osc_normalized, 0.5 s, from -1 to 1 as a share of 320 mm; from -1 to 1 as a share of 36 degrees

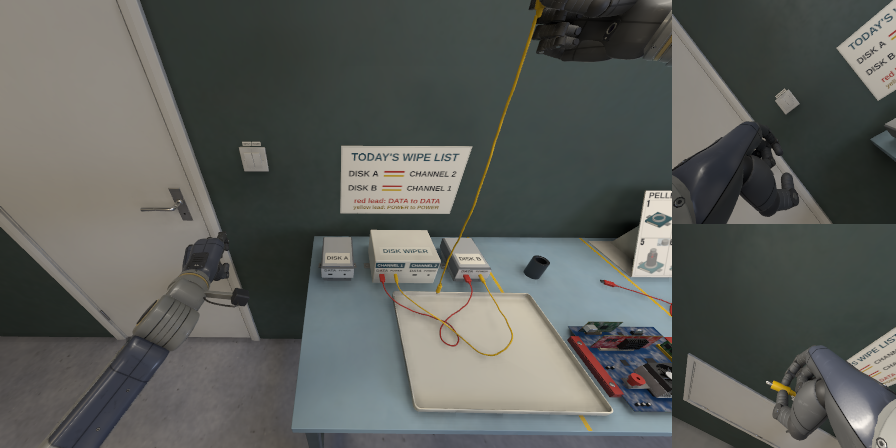R 551 -252 718, 17 98 10, 99 -17 0, 0, tips 18 35 106, 19 55 108, 7 45 63, -10 43 56, -22 42 51. L 563 272 242, 67 6 -74, -74 -7 -67, 15, tips 17 -25 106, 17 -69 107, 6 -43 75, -10 -40 66, -21 -39 60. Base. Head 0 37. Camera 120 2 685, 79 0 -61, 0 -100 0

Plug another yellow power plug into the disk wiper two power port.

[0.000, 0.001, 0.000, 0.000, 0.000, 0.000, 1.00, 0.000, 0.000, 0.000, 0.000, 0.000, 0.000, 0.000, 0.000, 0.000, 0.000, 0.000, 0.000, 0.000, 0.000, 0.000, 0.000, 0.000, 0.000, 0.000, 0.000, 0.000, 0.67, 0.000, 0.000, 0.000, 0.000, 0.000, 0.000, 0.000, 0.000, 0.000, 0.000, 0.000, 0.000, 0.000, 0.000, 0.000, 0.010, 0.291, 0.002, 0.000, 0.000]
